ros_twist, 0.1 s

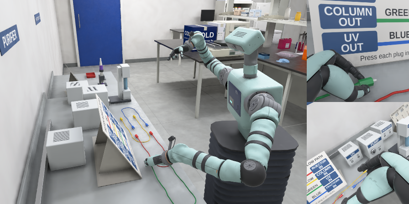R 385 -275 1263, 34 81 -48, 83 -50 -26, 54, tips 13 -7 104, 13 82 106, 5 37 63. L 541 199 873, 21 -70 -68, -94 -34 7, 3, tips 13 -27 104, 14 -49 105, 5 -37 56. Base. Camera 555 1143 1582, -3 -92 -39, -100 3 1

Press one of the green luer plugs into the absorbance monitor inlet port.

right_twist: {linear: {x: 0.048, y: 0.008, z: -0.069}, angular: {x: 0.20, y: 0.31, z: -0.12}}
right_gripper: {position: 0.040}
right_thumb: {thumb_x: 0.000, thumb_y: 0.012, thumb_z: 0.002}
right_index: {index_x: 0.000, index_y: 0.000, index_z: 0.000}
right_middle: {middle_x: 0.000, middle_y: 0.000, middle_z: 0.000}
left_twist: {linear: {x: -0.015, y: 0.015, z: 0.170}, angular: {x: -0.14, y: 0.07, z: -0.03}}
left_gripper: {position: 0.000}
left_thumb: {thumb_x: 0.000, thumb_y: 0.000, thumb_z: 0.000}
left_index: {index_x: 0.000, index_y: 0.000, index_z: 0.000}
left_middle: {middle_x: 0.000, middle_y: 0.000, middle_z: 0.000}
cmd_vel: {linear: {x: 0.000, y: 0.000}, angular: {z: 0.00}}
